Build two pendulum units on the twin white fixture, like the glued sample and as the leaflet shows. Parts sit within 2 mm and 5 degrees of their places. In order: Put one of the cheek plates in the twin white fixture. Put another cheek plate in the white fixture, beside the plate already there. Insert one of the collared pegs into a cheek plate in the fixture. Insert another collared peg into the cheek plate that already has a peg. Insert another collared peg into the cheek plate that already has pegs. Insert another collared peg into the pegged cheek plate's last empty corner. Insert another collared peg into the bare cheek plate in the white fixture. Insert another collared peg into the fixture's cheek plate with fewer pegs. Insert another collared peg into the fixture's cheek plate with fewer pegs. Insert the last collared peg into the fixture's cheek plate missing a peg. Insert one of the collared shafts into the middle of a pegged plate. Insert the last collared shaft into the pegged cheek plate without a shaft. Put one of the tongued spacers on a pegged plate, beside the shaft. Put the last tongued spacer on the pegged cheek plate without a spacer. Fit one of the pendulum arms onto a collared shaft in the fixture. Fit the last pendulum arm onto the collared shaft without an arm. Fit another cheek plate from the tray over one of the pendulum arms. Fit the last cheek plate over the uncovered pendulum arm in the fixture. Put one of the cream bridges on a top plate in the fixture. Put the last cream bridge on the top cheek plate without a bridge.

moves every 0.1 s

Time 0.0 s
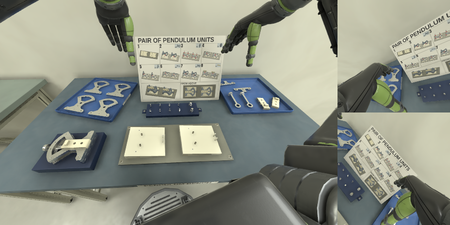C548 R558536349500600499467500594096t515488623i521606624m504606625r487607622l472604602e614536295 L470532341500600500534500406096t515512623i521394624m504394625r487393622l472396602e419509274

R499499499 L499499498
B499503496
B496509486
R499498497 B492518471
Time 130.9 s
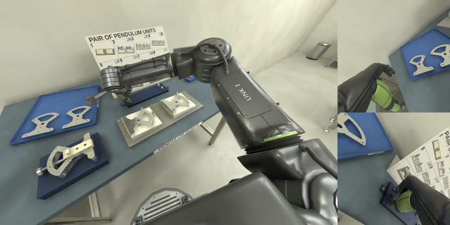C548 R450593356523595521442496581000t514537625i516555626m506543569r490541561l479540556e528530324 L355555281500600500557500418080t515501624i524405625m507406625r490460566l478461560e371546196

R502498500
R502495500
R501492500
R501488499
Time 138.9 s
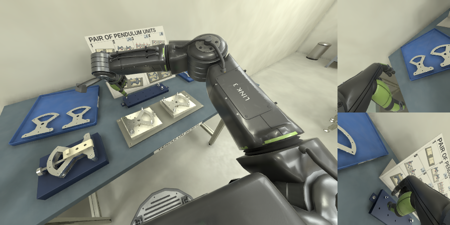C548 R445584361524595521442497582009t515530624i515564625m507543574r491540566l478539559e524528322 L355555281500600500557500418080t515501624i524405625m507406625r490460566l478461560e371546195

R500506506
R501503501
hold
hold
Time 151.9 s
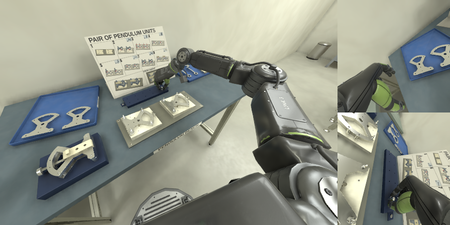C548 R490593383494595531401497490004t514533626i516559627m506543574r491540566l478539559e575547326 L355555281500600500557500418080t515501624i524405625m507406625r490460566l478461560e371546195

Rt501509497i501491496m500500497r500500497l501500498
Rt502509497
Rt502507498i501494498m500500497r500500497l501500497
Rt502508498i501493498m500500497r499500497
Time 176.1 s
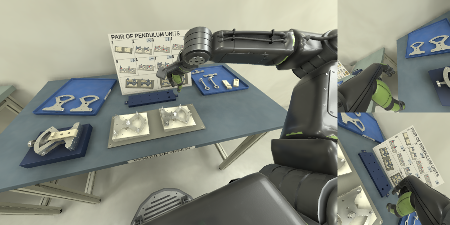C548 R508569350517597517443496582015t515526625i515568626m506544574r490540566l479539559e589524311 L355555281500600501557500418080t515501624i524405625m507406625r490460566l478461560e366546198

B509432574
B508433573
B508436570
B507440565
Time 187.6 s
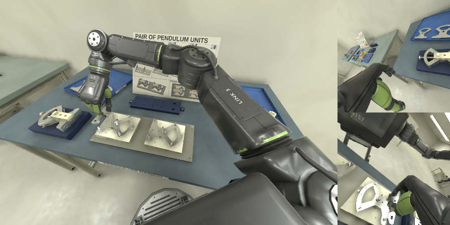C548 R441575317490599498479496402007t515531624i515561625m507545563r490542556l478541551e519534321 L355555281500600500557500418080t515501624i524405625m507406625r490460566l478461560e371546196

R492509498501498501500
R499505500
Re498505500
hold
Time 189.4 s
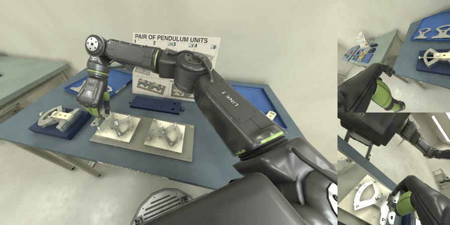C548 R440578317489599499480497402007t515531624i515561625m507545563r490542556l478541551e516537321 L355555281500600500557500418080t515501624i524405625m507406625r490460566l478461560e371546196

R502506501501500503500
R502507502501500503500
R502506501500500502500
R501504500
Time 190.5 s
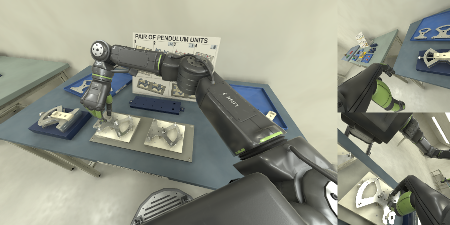C548 R440582318486599499480496402007t515531624i515561625m507545563r490542556l478541551e519539322 L355555281500600500557500418080t515501624i524405625m507406625r490460566l478461560e371546196

R501504500
R501504500
R501504499
R501504499
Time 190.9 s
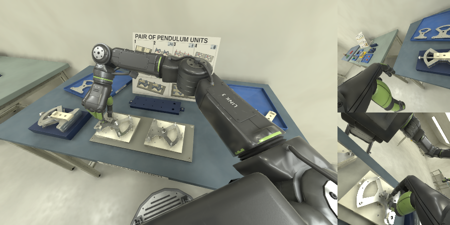C548 R440584318486599499480496402007t515531624i515561625m507545563r490542556l478541551e519541322 L355555281500600500557500418080t515501624i524405625m507406625r490460566l478461560e371546196

R501504499
R501504500
R501504499
R501504499
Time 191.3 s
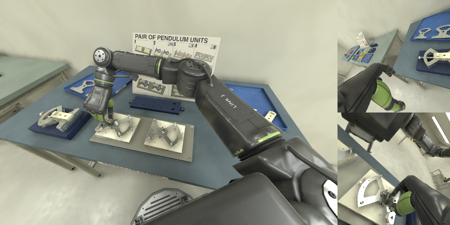C548 R440586318486599499480496402007t515531624i515561625m507545563r490542556l478541551e518542322 L355555281500600500557500418080t515501624i524405625m507406625r490460566l478461560e371546196

R501502499
R501500500
hold
hold
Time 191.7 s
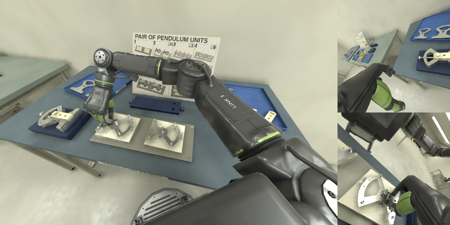C548 R440587318486599499480496402007t515531624i515561625m507545563r490542556l478541551e518543322 L355555281500600500557500418080t515501624i524405625m507406625r490460566l478461560e371546196

hold
R501500499t501510497i502488496r500501500
Rt500504499i500496499
Rt500499500i500501500r500499500
Rt500497500i500503500r500499500
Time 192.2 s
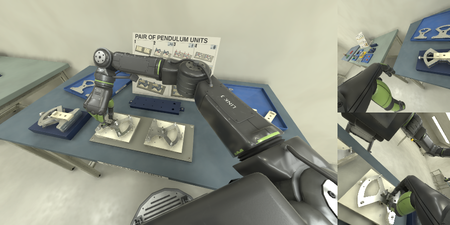C548 R440587318486599499480497402009t515531624i515563626m507545563r490542556l478541551e518543322 L355555281500600500557500418080t515501624i524405625m507406625r490460566l478461560e371546196

Rt500495500i500504500
Rt500491500i500508499m500499505r500499502l500499501
Rt500491501i499506500m500499504r500499506l501498505
Rt501492501i500503500m500498508l501498505
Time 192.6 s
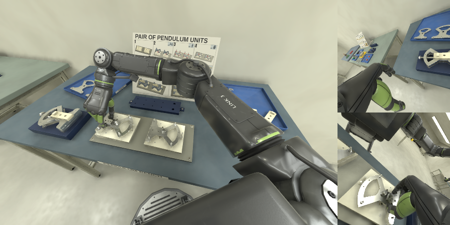C548 R440587318486599499480497402019t515524624i515570625m507544567r490541561l479540555e518543322 L355555281500600500557500418080t515501624i524405625m507406625r490460566l478461560e371546196

Rt500494500m500499507l500499502
Rm500499504r500500502l500500502
Rt500497500m500500502r500500502
Rt500499501m500501502r500500502l501499502
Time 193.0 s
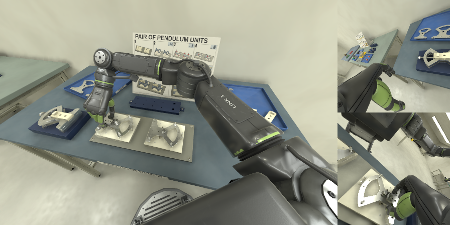C548 R440587318486599499480497402022t515520624i515570625m507543573r490541564l478539557e518543322 L355555281500600500557500418080t515501624i524405625m507406625r490460566l478461560e371546196

Rt500500501r500500502l500500502
R502498500i500499500r500500502l500500502
R502492500t500502500i500501500
R504485500
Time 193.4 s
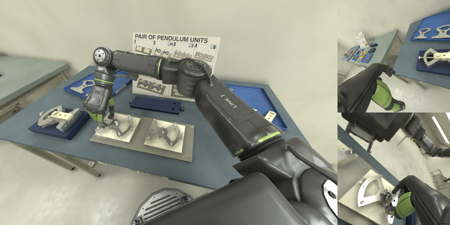C548 R440585318486599499480496402022t515521625i515571625m507544574r490541566l478539559e518542322 L355555281500600500557500418080t515501624i524405625m507406625r490460566l478461560e371546196

R513477499500502500500t500502500e513484503
R523474500500504500500
R538482503501507500500t500501500
R551493504501510499500
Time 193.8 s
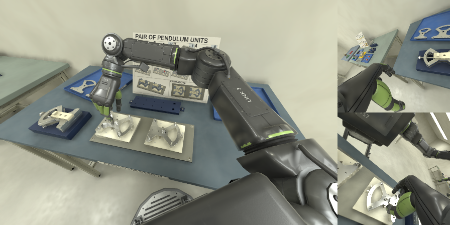C548 R452577320486599502472498404021t515522625i515571625m507544574r490541566l478539560e530536326 L355555281500600500557500418080t515501624i524405625m507406625r490460566l478461560e371546196

R559498505500512499500e567495510
R560499505500513499500e566495504
R560499504500513499500e565498498
R560499504501513499500e564500492
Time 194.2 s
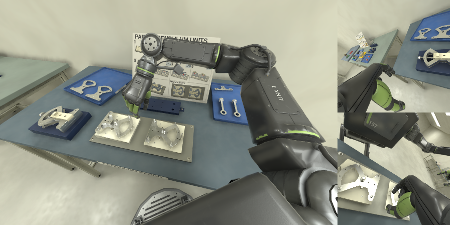C548 R477577322488599505454499411020t515522625i515571625m507544574r490541566l478539560e559535328 L355555281500600500557500418080t515501624i524405625m507406625r490460566l478461560e371546195

R560499504501513499500e563501486
R561499504500512499500e561503481
R561499505501512499500e558504476
R560500505501513499500e556506471
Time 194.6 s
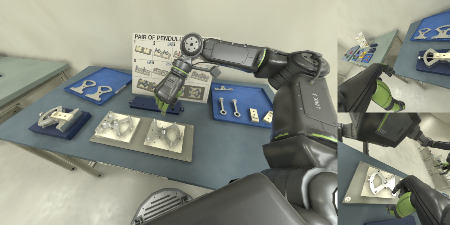C548 R503577324490599509438501422020t515522625i515571625m507544574r490541566l478539560e587536320 L355555281500600500557500418080t515501624i524405625m507406625r490460566l478461560e371546195

R560500505501513499500e553509467
R560499505501513500500e549510463
R560499505501513500500
R560499505501512499500
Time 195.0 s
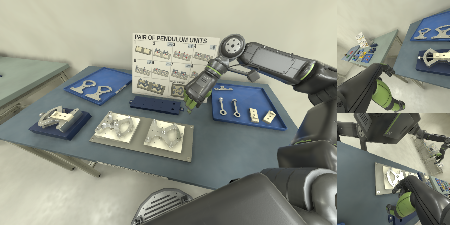C548 R529577327492599512424502435020t515522625i515571625m507544574r490541566l478539560e609541304 L355555281500600500557500418080t515501624i524405625m507406625r490460566l478461560e371546195

R560499507501512499500
R558500511502513500500
R555500518502515500500
R552500525502515500500
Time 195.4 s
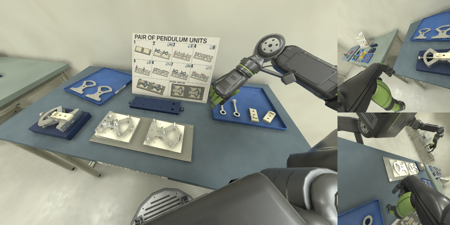C548 R553577333494598516412503453020t515522625i515571625m507544574r490541566l478539560e621547288 L355555281500600501557500418080t515501624i524405625m507406625r490460566l478461560e370546196

R547500534502515500500
R542500541502515500500
R534500547502515500500
R527501552503514501500
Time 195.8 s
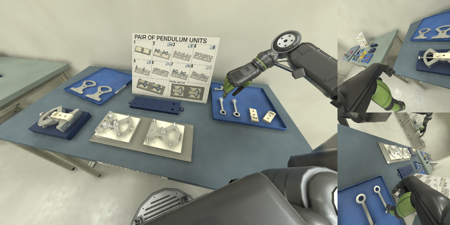C548 R570578351497598520404502474020t515522625i515571625m507544574r490541566l478539560e622548286 L355555281500600501557500418080t515501624i524405625m507406625r490460566l478461560e370546196

R520501556503513501500
R515500558503513501500e482490529
R511500558503513501500e479488531
R510500556503512501500
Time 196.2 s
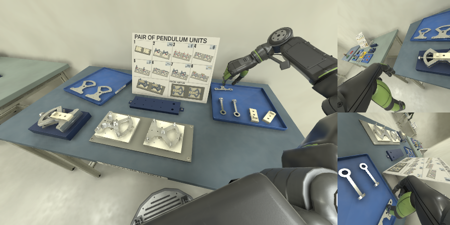C548 R578578375499597523400500493020t515522625i515571625m507544574r490541566l478539560e615544297 L355555281500600500557500418080t515501624i524405625m507406625r490460566l478461560e370546195

R508505548503510501500
R506509538503507500500
R503511524502504500500
R500509512501502500500
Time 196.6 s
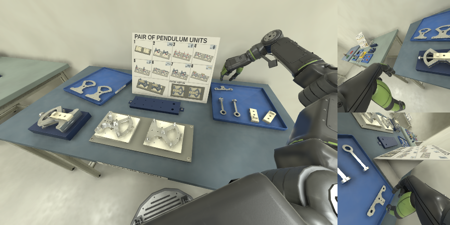C548 R580583389500597525400499502020t515522625i515571625m507544574r490541566l478539560e606544307 L355555281500600500557500418080t515501624i524405625m507406625r490460566l478461560e370546195

R499505505
hold
hold
hold
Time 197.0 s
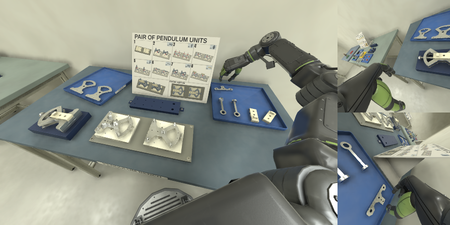C548 R580584390500597526400500502020t515522625i515571625m507544574r490541566l478539560e605544308 L355555281500600500557500418080t515501624i524405625m507406625r490460566l478461560e370546195

hold
hold
R499499499
R498499499
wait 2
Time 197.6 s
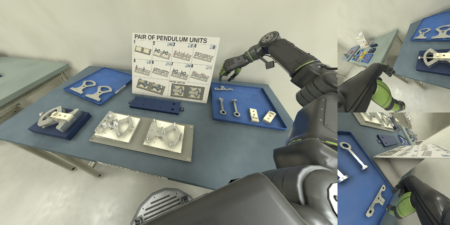C548 R580584390500597526400500502020t515522625i515571625m507544574r490541566l478539560e605544308 L355555281500600500557500418080t515501624i524405625m507406625r490460566l478461560e370546195

hold
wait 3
R501505499
R502512498500501500500
R503520497500502500500
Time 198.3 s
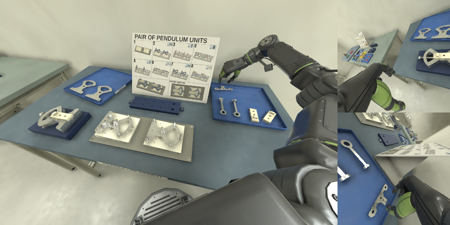C548 R580587390501597526400500503020t515522625i515571625m507544574r490541566l478539560e606545307 L355555281500600500557500418080t515501624i524405625m507406625r490460566l478461560e370546195

R503525497
R502521497501501500500
R501513498
R501505499
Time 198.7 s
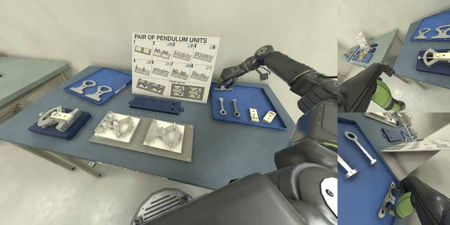C548 R581595389501596526400500504020t515522625i515571625m507544574r490541566l478539560e608548305 L355555281500600500557500418080t515501624i524405625m507406625r490460566l478461560e370546195

R500501500
hold
hold
Rt500506500i500495500
hold
